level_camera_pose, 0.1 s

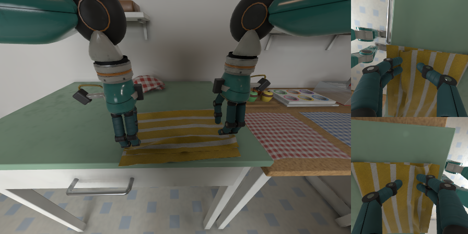R 134 214 263, 0 100 0, 13 0 -99, 29, tips 0 -24 145, 12 22 147, -12 22 147. L -110 216 223, 0 100 1, -16 -1 99, 29, tips 0 24 146, 12 -22 146, -12 -22 146. Base. Head 0 36. Camera 1061, 0 58 81, 100 0 0
R533554316500600500513500401029t500500500i500500500m500500500 L472554306500600501484499599029t500500500i500500500m500500500 B500500500 E500500

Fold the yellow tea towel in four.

R534553313500600499509499400037t500496500i500504500m500504500 L472553306500600500485500599036t500504500i500496500m500496500
